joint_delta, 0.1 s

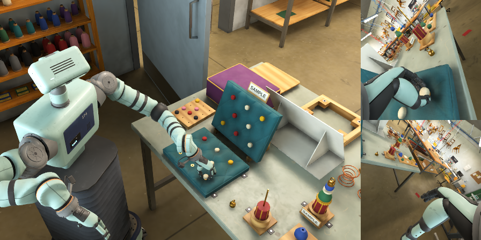R joints 55 120 -35 130 113 -65 60, 403 -355 312, 0 0 -100, 100 0 0, 81, tips 13 -10 103, 18 89 104, 3 90 105. L joints 46 33 -35 93 49 -99 84, 582 172 46, 0 0 -100, -98 -17 0, 18, tips 13 -24 104, 18 -54 105, 4 -55 105. Torso joints 241. Base. Camera 863 -737 1255, -30 67 -68, 92 40 -1

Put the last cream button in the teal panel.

L499499500500498502500501t500501500i500499500m500499500 B500500500
